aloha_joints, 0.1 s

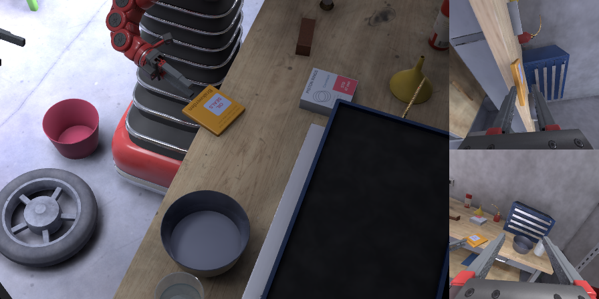R joints 56 27 -22 -1 77 -33 61, 644 -68 362, -2 100 -9, 95 5 32, 80. L joints -29 0 -15 13 -107 -38 32, 351 199 23, 35 94 -3, 10 -1 99, 31. Torso joints 813. Camera 1332 678 1383, -51 -20 -84, -37 93 1
[-0.509, 0.006, -0.259, 0.221, -1.865, -0.666, 0.554, 0.39, 0.973, 0.472, -0.390, -0.015, 1.335, -0.583, 1.056, 1.00, 0.813]

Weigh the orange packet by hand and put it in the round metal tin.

[-0.467, 0.041, -0.249, 0.162, -1.777, -0.688, 0.781, 0.39, 0.975, 0.472, -0.391, -0.015, 1.335, -0.584, 1.056, 1.00, 0.813]
